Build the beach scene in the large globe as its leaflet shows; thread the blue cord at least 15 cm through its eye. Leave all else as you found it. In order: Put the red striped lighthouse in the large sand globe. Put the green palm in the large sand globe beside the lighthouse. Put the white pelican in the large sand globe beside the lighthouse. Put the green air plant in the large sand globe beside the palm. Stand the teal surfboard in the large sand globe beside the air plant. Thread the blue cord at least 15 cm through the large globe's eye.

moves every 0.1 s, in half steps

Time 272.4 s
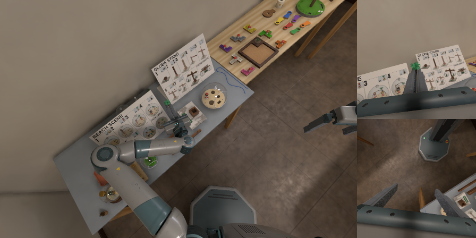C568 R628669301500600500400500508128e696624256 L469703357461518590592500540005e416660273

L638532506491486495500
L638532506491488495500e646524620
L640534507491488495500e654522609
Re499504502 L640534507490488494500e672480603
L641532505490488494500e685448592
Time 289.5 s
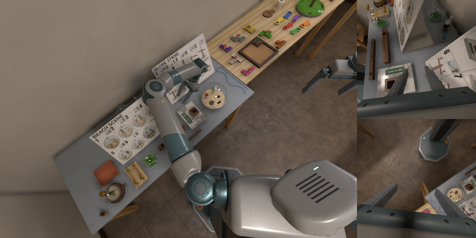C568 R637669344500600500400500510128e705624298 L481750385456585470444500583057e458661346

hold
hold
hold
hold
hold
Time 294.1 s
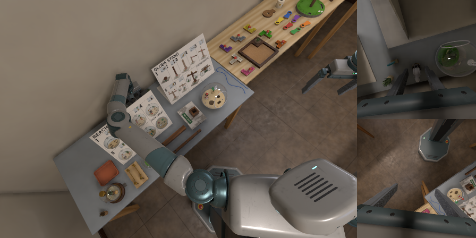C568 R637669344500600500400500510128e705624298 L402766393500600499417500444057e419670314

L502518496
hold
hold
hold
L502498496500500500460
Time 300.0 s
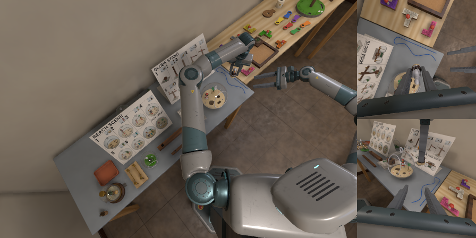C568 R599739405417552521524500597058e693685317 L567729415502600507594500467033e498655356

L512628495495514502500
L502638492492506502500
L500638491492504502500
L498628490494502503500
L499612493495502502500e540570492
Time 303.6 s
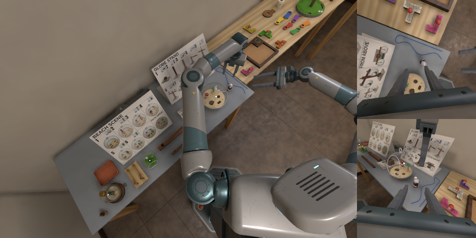C568 R598739406417551521525500597058e693684317 L559732420501600502594500465054e500659356

L400416512505488498500e426452490
L381440498507486499500e394468482
L367456486508484498500e372474472
L359466479508482498500
L355472475508482498500
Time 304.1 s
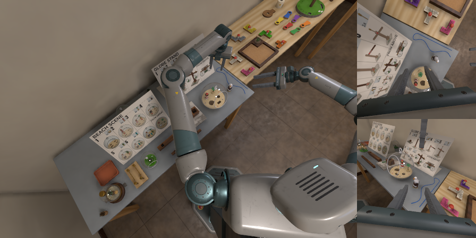C568 R598739406417551521525500597058e693684317 L536719421501600507597500475054e477650352

L353474474508482498500
L353474474508482498500e380492449
R496500498 L355472475508482498500e387490444
R494504499 L355472475507482499500e394492439
R486510501 L356474473507482499500e403494439
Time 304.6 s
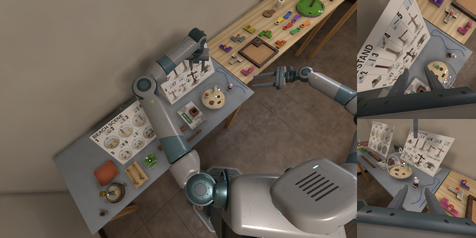C568 R597739406417551521525500597058e693684318 L506714416502599513599500487054e451648341

R478520504 L355474475507482499500
R469526506 L355474475509482500500
R462532507 L355474475509482500500
R460532508 L355474475509484500500
R460534508 L355472475509484500500e430502431
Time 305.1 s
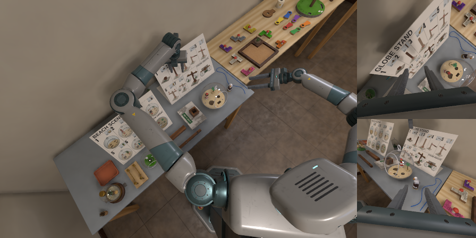C568 R591744407417551521525500597058e688688320 L476709412500598520600500500054e431649326

R460536508 L355472475508482502500e438500433
R460534508 L355472475508482502500e442502430
R461534509 L356474473508482502500e447506433
R463534510 L355474475508482502500e452506433
R467530507 L363484477508484502500
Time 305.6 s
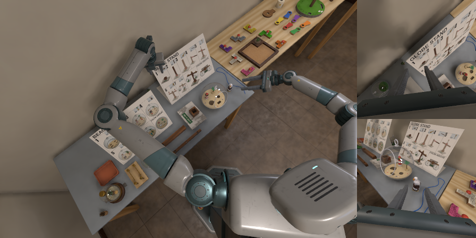C568 R583752409417551521525500597058e680693324 L446704407497597525599500512054e418649311

R475522505 L381506482508486502500
R483514502 L408540489508490502500
L437580498
L459612505505496503500
L472630510505498503500
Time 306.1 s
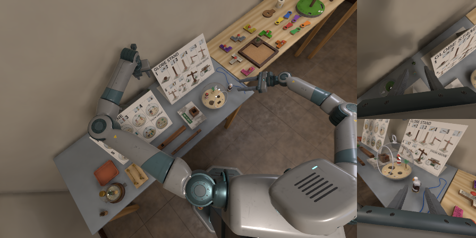C568 R579755410417551521525500597058e677695325 L428714406495595529598500519054e412655303

L478640511e502544505
L481642510506500501500e505540512
L481636510
L484626509504502500500
L486606509504502500500
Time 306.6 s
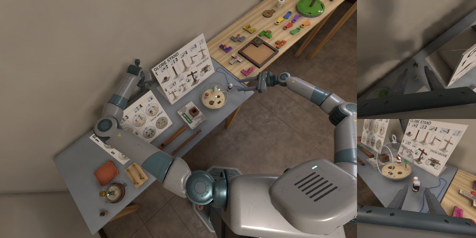C568 R579755410417552521525500597058e677695325 L423742409494595532598500519054e413663304

L491578504
L495546502
L500522500
L501506498502500501500
hold
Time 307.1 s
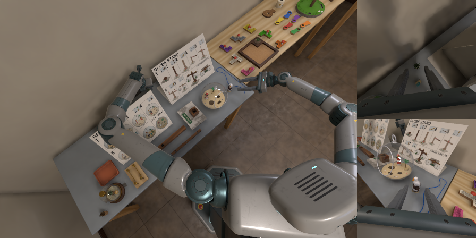C568 R579755410417551521525500597058e677695325 L422753410494594533598500518054e414667305

hold
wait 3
R504498497 L504496500
R505498498
hold
R504498497 L504496497
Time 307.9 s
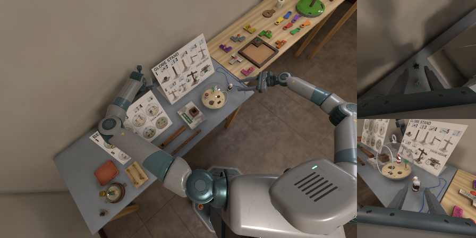C568 R580755411417551521525500597058e677695325 L422753410494594534598500518054e414667305

hold
hold
hold
R491508500
R478520502500498500500
R458538507500496500500
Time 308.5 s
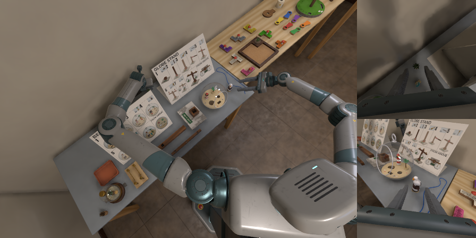C568 R578757411417551521525500597058e676696326 L422753410494594534598500518054e414667305

R447548510
R444548511
R450542509500498500500
R462528507
R473518504
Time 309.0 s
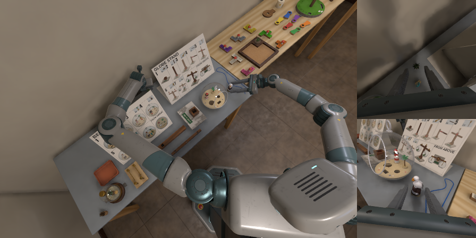C568 R568766413416551519522501597058e663703329 L422753410494594534598500518054e414667305

hold
R494504499
hold
hold
hold
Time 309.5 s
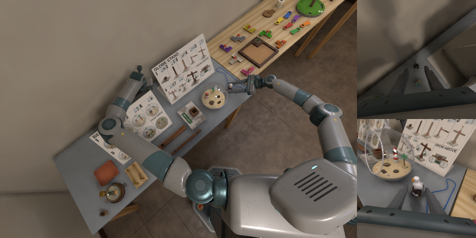C568 R566767414416552519522500597058e661704330 L422753410494594534598500518054e414667305

R502496496502500501460
R502496496502500501460
R502496496500500500460
R501498498500500500490
R501498498500500500490
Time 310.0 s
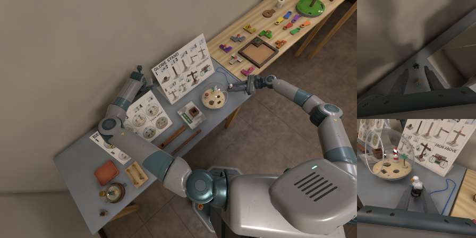C568 R566767414416551519522500597033e661704330 L422753410494594534598500518054e414667305

R501498498500500500490
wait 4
R502490496
R503480495501500498500
R507458488498500490500
R510436478496500482500
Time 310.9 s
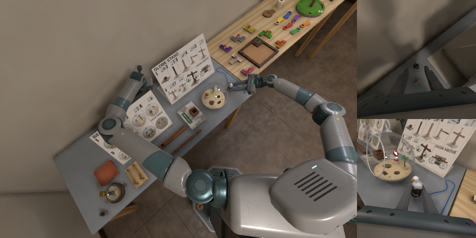C568 R566764413418554519523500597033e663702330 L422753410494594533598500518054e414667305

R517414464493500471500e539360530
R523402453490502463500
R523402440489502460500
R522414430490500463500
R511438411494500474500
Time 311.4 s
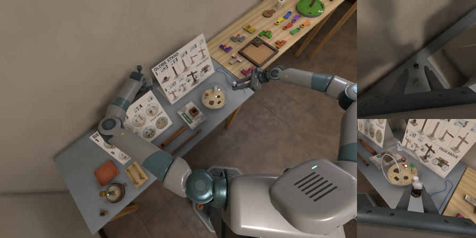C568 R569746403433572516524500597033e670669335 L422753410494594534598500518054e414667305

R498460397494500486500
R486480382496500495500
R477492377498500504500
R466506382501500514500
R455516394504500527500
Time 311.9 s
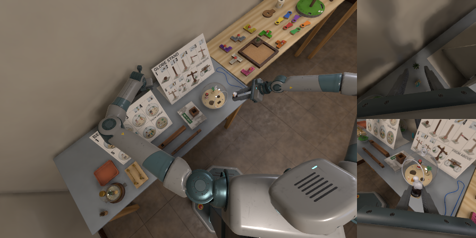C568 R566743382434574516525500597033e673650332 L422753410494594534598500518054e414667305

R446528414507502538500
R444532436508504545500
R453528457508506540500
R467520473506504531500
R481510485506504519500
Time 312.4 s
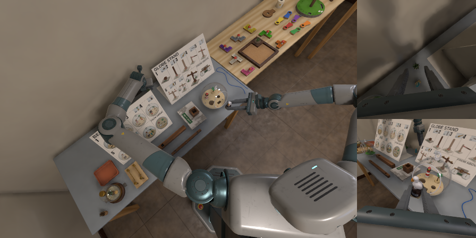C568 R556749370418553522527502596033e675661332 L422753410494594533598500518054e414667305

R491504491
hold
hold
hold
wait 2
R495498502
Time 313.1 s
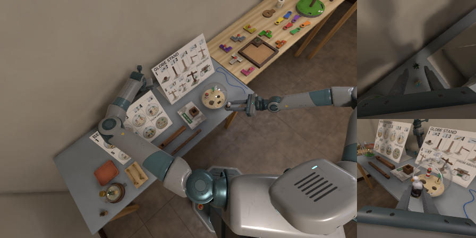C568 R555750370417550523528502596033e676665332 L422753410494594534598500518054e414667305

R487498511
R473498524
R462500537
R454504543499500502500
R449506545
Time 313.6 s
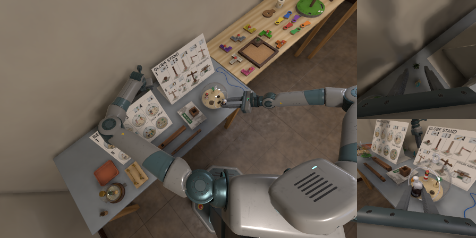C568 R549750375417551522527502596033e673671333 L422753410494594534598500518054e414667305

R447512540
R445514534
R447518526
R450516521
R456514515
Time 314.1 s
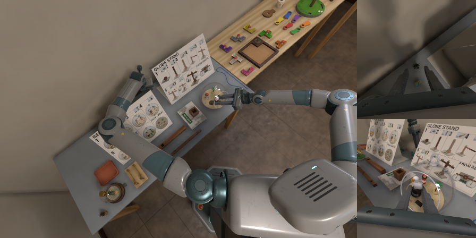C568 R537754383416550522527503596033e664682335 L422753410494594534598500518054e414667305

R461512509
R470508505
R479506500
R488502498
R495500497
